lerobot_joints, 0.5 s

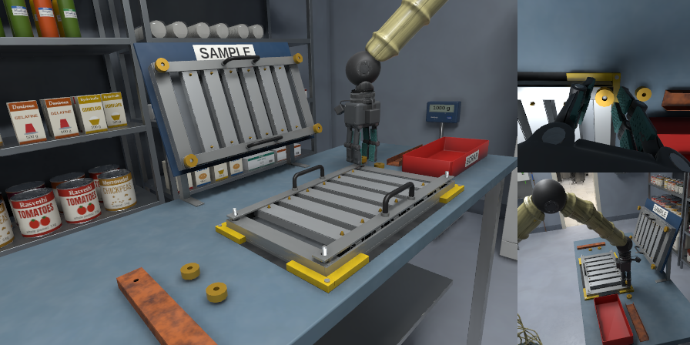R joints 136 30 9 98 -41 -45 54, 763 -398 59, 1 0 -100, -60 -80 0, 40. Torso joints 607. Base. Camera 577 499 295, 48 -83 -29, -87 -48 -8
{"j1.pos": 136.5, "j2.pos": 29.6, "j3.pos": 8.7, "j4.pos": 97.8, "j5.pos": -40.7, "j6.pos": -44.7, "j7.pos": 53.6, "grip.pos": 36, "t1.pos": 607.3, "forward.pos": 0.0, "left.pos": 0.0, "turn_left.pos": 0.0}

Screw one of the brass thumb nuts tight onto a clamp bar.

{"j1.pos": 133.1, "j2.pos": 39.7, "j3.pos": 20.5, "j4.pos": 97.7, "j5.pos": -56.1, "j6.pos": -53.2, "j7.pos": -3.3, "grip.pos": 36, "t1.pos": 608.2, "forward.pos": 0.0, "left.pos": 0.0, "turn_left.pos": 0.0}
